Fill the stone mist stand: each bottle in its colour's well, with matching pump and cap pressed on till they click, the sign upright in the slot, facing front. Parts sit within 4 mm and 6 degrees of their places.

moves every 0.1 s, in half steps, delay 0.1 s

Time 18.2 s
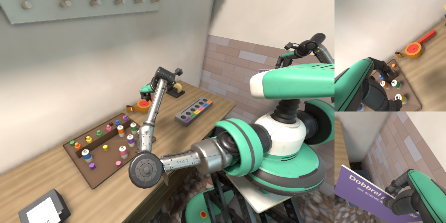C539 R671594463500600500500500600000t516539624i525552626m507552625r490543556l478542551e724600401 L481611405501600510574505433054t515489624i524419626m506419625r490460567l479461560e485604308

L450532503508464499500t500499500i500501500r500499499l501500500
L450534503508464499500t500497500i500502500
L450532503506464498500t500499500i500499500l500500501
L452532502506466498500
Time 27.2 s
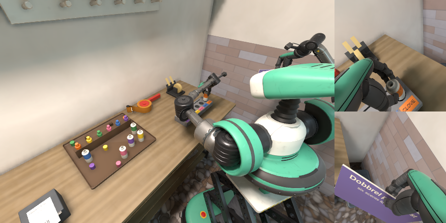C539 R671594463500600500500500600000t516539624i524552626m506553625r490543556l478542551e724600401 L577653494524596516549502413027t515475624i524433625m506434625r490457556l478459551e523614398

L500530500
L500530500
L499520498
hold
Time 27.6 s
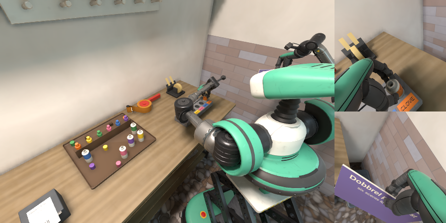C539 R671594463500600500500500600000t516539624i524552626m506553625r490543556l478542551e724600401 L577658494524596516549502413027t515475624i524433625m506434625r490457556l478459551e523617397

hold
L500500500t501493499i500504499m500503499
L500498500t501500500i500500501m500501500
Lt500501500i500499500m500499500
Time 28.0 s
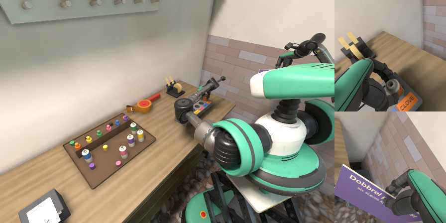C539 R671594463500600500500500600000t516539624i524552626m506553625r490543556l478542551e724600401 L577658494524596516549502413027t515476624i524433625m506434625r490457556l478459551e523617397

Lt500501500i500498500m500498500
Lt500502500i500498500m500497500
Li500498500
Lt499500500i499500500m500500499
